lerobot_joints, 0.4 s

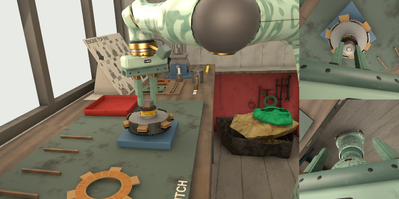R joints 144 25 -99 113 -86 102 -128, 407 -63 1023, 0 0 -100, 0 -100 0, 110. L joints 72 92 -52 115 130 -114 -141, 412 468 879, 0 1 -100, 38 93 1, 26. Torso joints 186. Base. Camera -60 895 1081, 70 -65 -30, -69 -72 -7
{"right_j1.pos": 144.4, "right_j2.pos": 25.1, "right_j3.pos": -98.9, "right_j4.pos": 113.4, "right_j5.pos": -86.5, "right_j6.pos": 101.9, "right_j7.pos": -127.8, "right_grip.pos": 100, "left_j1.pos": 71.6, "left_j2.pos": 92.2, "left_j3.pos": -51.7, "left_j4.pos": 115.4, "left_j5.pos": 130.1, "left_j6.pos": -114.4, "left_j7.pos": -140.7, "left_grip.pos": 24, "t1.pos": 185.8, "forward.pos": 0.0, "left.pos": 0.0, "turn_left.pos": 0.0}

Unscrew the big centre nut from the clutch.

{"right_j1.pos": 144.4, "right_j2.pos": 25.1, "right_j3.pos": -98.9, "right_j4.pos": 113.5, "right_j5.pos": -86.5, "right_j6.pos": 101.8, "right_j7.pos": -127.8, "right_grip.pos": 100, "left_j1.pos": 70.3, "left_j2.pos": 92.5, "left_j3.pos": -50.5, "left_j4.pos": 115.5, "left_j5.pos": 130.0, "left_j6.pos": -113.7, "left_j7.pos": -118.5, "left_grip.pos": 0, "t1.pos": 185.9, "forward.pos": -0.1, "left.pos": 0.0, "turn_left.pos": 0.0}
